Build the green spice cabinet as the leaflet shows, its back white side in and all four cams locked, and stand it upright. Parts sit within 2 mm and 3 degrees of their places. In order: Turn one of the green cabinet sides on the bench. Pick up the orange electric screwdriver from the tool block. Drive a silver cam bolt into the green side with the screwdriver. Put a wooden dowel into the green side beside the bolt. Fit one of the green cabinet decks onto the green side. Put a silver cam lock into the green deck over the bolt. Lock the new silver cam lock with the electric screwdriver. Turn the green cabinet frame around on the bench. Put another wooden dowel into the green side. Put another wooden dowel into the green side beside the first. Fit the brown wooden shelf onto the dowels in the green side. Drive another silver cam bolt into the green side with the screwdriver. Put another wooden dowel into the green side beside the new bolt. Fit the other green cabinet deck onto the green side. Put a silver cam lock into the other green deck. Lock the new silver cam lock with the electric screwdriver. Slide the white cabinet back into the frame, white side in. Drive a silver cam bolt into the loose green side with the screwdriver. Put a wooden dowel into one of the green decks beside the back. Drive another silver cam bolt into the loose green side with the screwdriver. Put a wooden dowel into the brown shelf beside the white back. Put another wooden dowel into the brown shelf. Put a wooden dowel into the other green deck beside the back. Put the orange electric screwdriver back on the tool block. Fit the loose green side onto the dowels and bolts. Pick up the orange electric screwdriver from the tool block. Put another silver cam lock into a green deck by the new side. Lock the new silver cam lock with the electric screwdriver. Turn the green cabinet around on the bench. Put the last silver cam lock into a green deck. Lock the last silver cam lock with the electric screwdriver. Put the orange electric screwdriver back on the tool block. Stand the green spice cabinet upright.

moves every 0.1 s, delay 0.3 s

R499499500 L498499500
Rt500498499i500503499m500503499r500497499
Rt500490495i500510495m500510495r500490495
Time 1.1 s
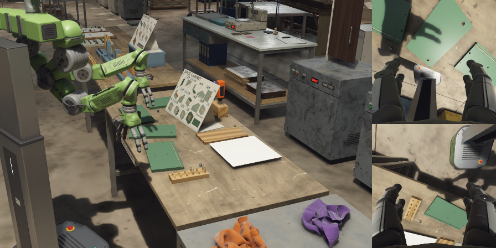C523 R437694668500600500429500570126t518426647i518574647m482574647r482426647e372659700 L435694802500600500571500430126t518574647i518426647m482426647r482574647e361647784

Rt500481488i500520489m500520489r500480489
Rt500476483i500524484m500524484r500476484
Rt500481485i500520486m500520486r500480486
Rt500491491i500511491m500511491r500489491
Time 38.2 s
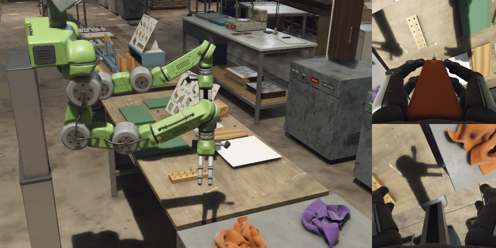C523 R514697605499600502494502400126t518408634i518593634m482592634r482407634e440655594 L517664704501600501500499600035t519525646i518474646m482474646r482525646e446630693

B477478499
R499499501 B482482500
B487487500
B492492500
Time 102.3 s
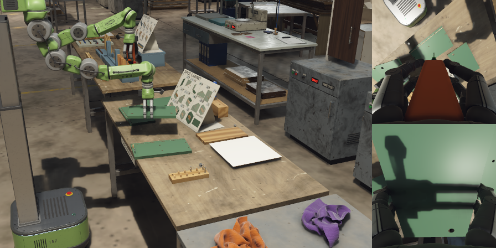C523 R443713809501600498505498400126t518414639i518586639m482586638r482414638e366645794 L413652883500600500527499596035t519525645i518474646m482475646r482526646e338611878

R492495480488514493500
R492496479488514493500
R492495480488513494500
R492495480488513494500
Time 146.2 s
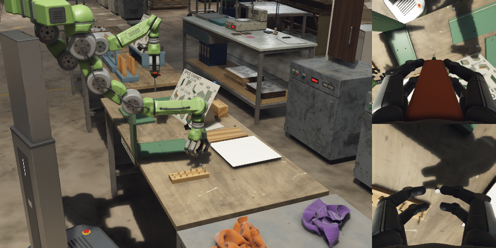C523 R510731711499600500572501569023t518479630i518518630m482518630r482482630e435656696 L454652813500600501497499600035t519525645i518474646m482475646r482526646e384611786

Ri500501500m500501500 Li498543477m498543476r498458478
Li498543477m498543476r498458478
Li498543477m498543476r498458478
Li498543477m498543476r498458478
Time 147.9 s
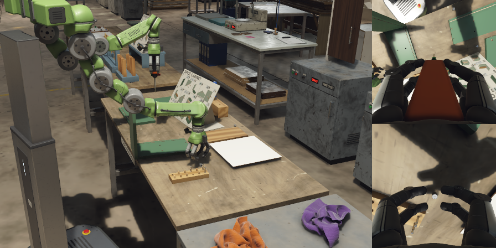C523 R511737713499600500570501572024t518480630i518520631m482520631r482480630e437655697 L454652812500600501497499600035t519525645i518474646m482475646r482526646e384611786

R498507500 Li498543477m498543476r498458478
Li498543477m498543476r498458478
Li498543477m498543476r498458478
Li498543477m498543476r498458478
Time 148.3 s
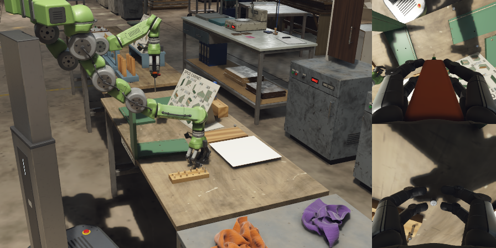C523 R511743713500600500569500572024t518480630i518520631m482520631r482480630e439655697 L454652812500600501497499600035t519525645i518474646m482475646r482526646e384611786

Li498543477m498543476r498458478
Li498543477m498543476r498458478
Li498543477m498543476r498458478
Li498543477m498543476r498458478
Li498543477m499543476r498458478
Li498543477m499543476r498458478
Li498543477m499543476r498458478
Li498543477m499543476r498458478
Li499543477m499543476r498458478
Li499543477m499543476r498458478
Rt500505500i500495500m500495500r500505500 Li499543477m499543476r498458478
Li499543477m499543476r498458478
Ri500495500m500495500r500505500 Li499543477m499543476r499458478
Rt500503500i500495500m500495500r500505500 Li499543477m499543476r499458478
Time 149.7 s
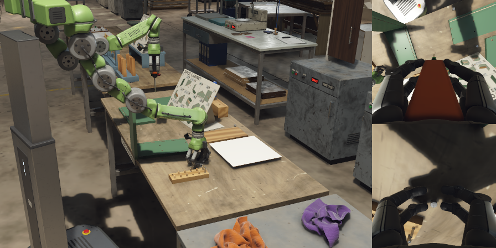C523 R511744713500600500569500572024t518480630i518520631m482520631r482480630e439655697 L454652812500600501497499600035t519525645i518474646m482475646r482526646e384611786

Ri500495500m500495500r500505500 Li499543477m499543476r499458478
Rt500503500i500495500m500495500r500505500 Li499543477m499543476r499458478
Rt500503500i500495500m500499500r500500501 Li499543477m499543476r499458478
Rt500504500i500495500r500499500 Li499543477m499543476r499458478
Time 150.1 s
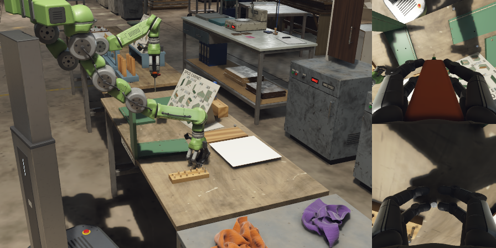C523 R511744713500600500569500572012t518486631i518514631m482514631r482486630e439655697 L454652812500600501497499600035t519525645i518474646m482475646r482526646e384611786

Rt500504500i500495500r500499500 Li499543477m499543476r499458478
Rt500504500i500496500 Li499543477m499543476r499458478
Rt500504500i500497500 Li499543477m499543476r499458478
Rt500504500 Li499543477m499543476r499458478
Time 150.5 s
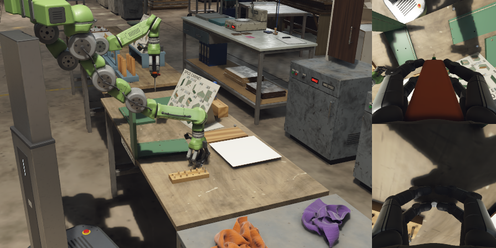C523 R511743713500600500569500572002t518490631i518508631m482512631r482487631e439655697 L454652812500600501497499600035t519525645i518474646m482475646r482526646e384611786

Rt500500499i500497498m500498499r500503499 Li499543477m499543476r499458478
Rt500500498i500496497m500496498r500504498 Li499543477m499543476r499458478
Rt500501498i500495497m500495498r500505498 Li499543477m499543476r499458478
Li499543477m499543476r499458478
Li499543477m499543476r499458478
Li499543477m499543476r499458478
Li499543477m499543476r499458478
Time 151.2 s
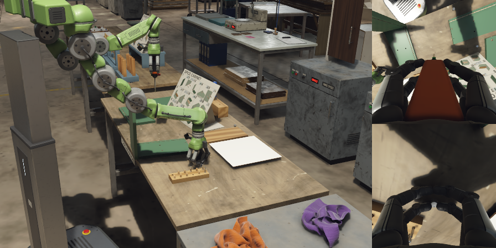C523 R511743713500600500569500572000t518492630i518505630m482512631r482487631e439655697 L454652812500600501497499600035t519525645i518474646m482475646r482526646e384611786

R498498499 Li499543477m499543476r499458478
R498493499 Li499543477m499543476r499458478
R499486500 Li499543477m499543476r499458478
R499477500 Li499543477m499543476r499458478
R498473500 Li499543477m499543476r499458478
R498476500i500497498 Li499543477m499543476r499458478
R498484500 Li499543477m499543476r499458478
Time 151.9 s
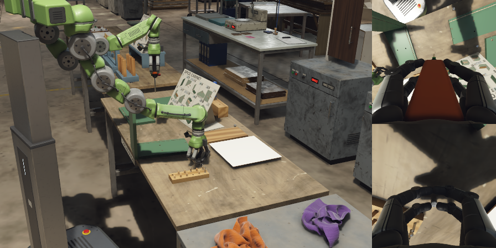C523 R511740713500600500569500572000t518492630i518505630m482511631r482487631e438655697 L454652812500600501497499600035t519525645i518474646m482475646r482526646e384611786

R499492500t500501499 Li499543477m499543476r499458478
R499497500 Li499543477m499543476r499458478
Li499543477m499543476r499458478
Li499543477m499543476r499458478
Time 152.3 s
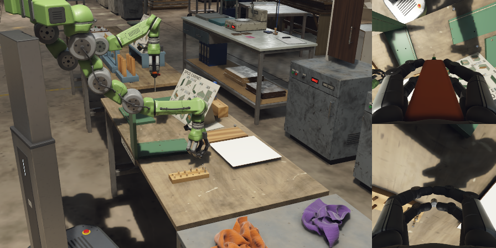C523 R511731713501600500569500572000t518492630i518505630m482511631r482487631e436656697 L454652812500600501497499600035t519525645i518474646m482475646r482526646e384611786

Li499543477m499543476r499458478
Li499543477m499543476r499458478
Li499543477m499543476r499458478
Li499543477m499543476r499458478
Li499543477m499543476r499458478
Li499543477m499543476r499458478
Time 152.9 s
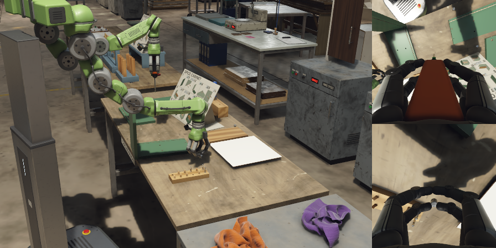C523 R511731713500600500569500572000t518492630i518504630m482511631r482487631e436655697 L454652812500600501497499600035t519525645i518474646m482475646r482526646e384611786

Ri500498498 Li499543477m499543476r499458478
Li499543477m499543476r499458478
Ri500498499 Li499543477m499543476r499458478 B494502500
Li499543478m499543477r499458479 B483507500
Li499543478m499543477r499458479 B470512499
Li499543477m499543476r499458478 B459517499
Li499543477m499543476r499458478 B451520499
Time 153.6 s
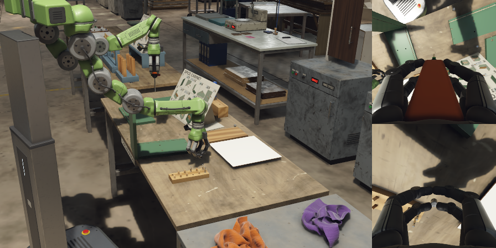C523 R510732712500600500569500572000t518492630i518505630m482511631r482487631e435655696 L453652812500600500497500600035t519525645i518474646m482475646r482526646e383611785

Li499543477m499543476r499458478 B446522500
Li499543477m499543476r499458478 B444523500
Li499543477m499543476r499458478 B445523499
Li499543477m499543476r499458478 B450520499
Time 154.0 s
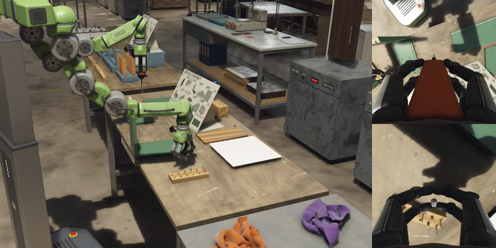C523 R489731706500600500569500572000t518492630i518505630m482511631r482487631e416656691 L432652806500600501498499600035t519525645i518474646m482475646r482526646e365611780

Li499543477m499543476r499458478 B458517499
Li499543477m499543476r499458478 B468513499
Li499543477m499543476r499458478 B480509500
Li499543477m499543476r499458478 B491503500
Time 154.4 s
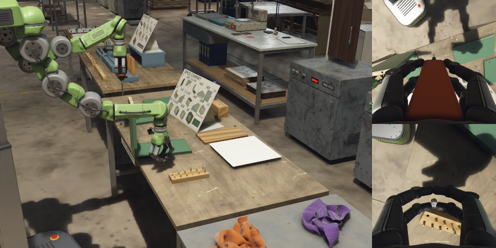C523 R465731699501600500569500572000t518492630i518505630m482511631r482487631e393655684 L408651799500600501498499600035t519525645i518474646m482475646r482526646e341611773

Li499543477m499543476r499458478
Li499543477m499543476r499458478
Li499543477m499543476r499458478
Li499543477m499543476r499458478
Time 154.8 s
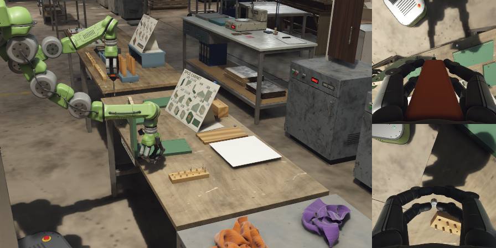C523 R457730696501600500569499572000t518492630i518505630m482511631r482487631e383655681 L400651796501600501498499600035t519525645i518474646m482475646r482526646e331611770

Li499543477m499543476r499458478
Li499543477m499543476r499458478
Li499543477m499543476r499458478
Li499543477m499543476r499458478
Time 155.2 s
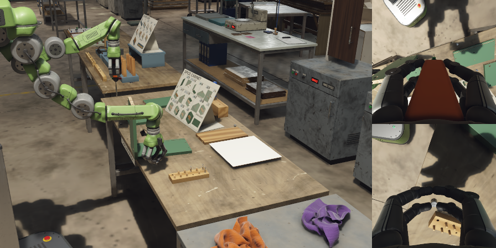C523 R459732696500600500570500572000t518492630i518505630m482511631r482487631e383655681 L402652796500600501498499600035t519525645i518474646m482475646r482526646e331611770

Li499543477m499543476r499458478
Li499543477m499543476r499458478
Li499543477m499543476r499458478
Li499543478m499543477r499458479
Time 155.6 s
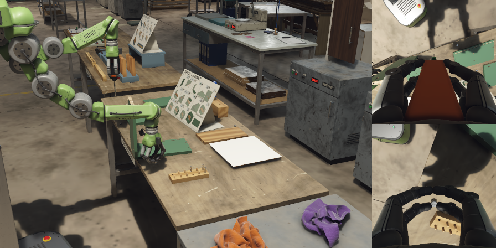C523 R457731696500600500570500572000t518492630i518505630m482511631r482487631e382655681 L401652796500600501498499600035t519525645i518474646m482475646r482526646e331611770

Li499543477m499543476r499458478
Li499543477m499543476r499458478
Li499543477m499543476r499458478
Li499543477m499543476r499458478
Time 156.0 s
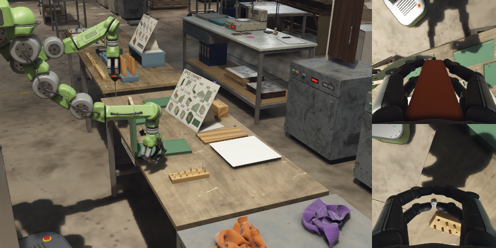C523 R458731696500600500570500572000t518492630i518505630m482511631r482487631e382655681 L401652796500600501498499600035t519525645i518474646m482475646r482526646e331611770

Li499543477m499543476r499458478
Li499543477m499543476r499458478
Li499543477m499543476r499458478
R497498499 Li499543477m499543476r499458478
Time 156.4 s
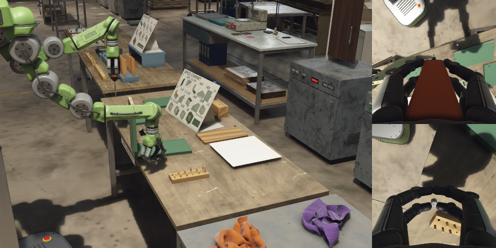C523 R458731696500600500570500572000t518492630i518505630m482511631r482487631e382655681 L401652796500600501498499600035t519525645i518474646m482475646r482526646e331611770

R495496498498498500500
R493492496496495500500
R488488494493490500500
R484484491489486500500
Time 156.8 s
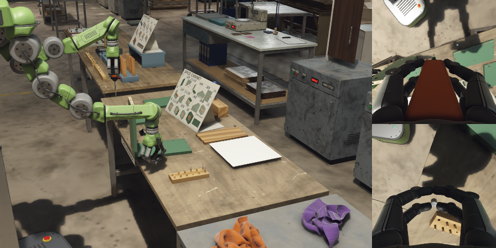C523 R457731696500600500569500572000t518492630i518505630m482511631r482487631e382656681 L401652796500600501498499600035t519525645i518474646m482475646r482526646e331611770

R480480489487484500500 L497498500
R478477488485482500500
R477475487483479500500
R478474486482478501500i500497498
